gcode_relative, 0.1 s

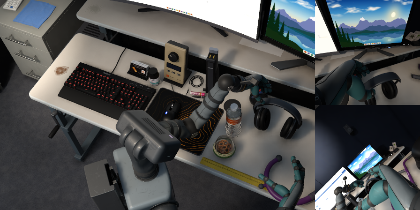R 452 -119 377, -12 99 -8, 99 12 8, 96, tips 15 -12 123, 21 106 124, 4 106 125, -13 107 122, -28 104 102. L 587 246 228, 39 -39 -84, -71 -71 0, 47, tips 15 -16 125, 21 -78 126, 4 -78 125, -12 -78 122, -28 -81 109. Camera 62 -650 1684, 6 57 -82, 95 -29 -13

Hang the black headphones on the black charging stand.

T2 G91 G1 X2.7 Y-2.8 Z-5.8
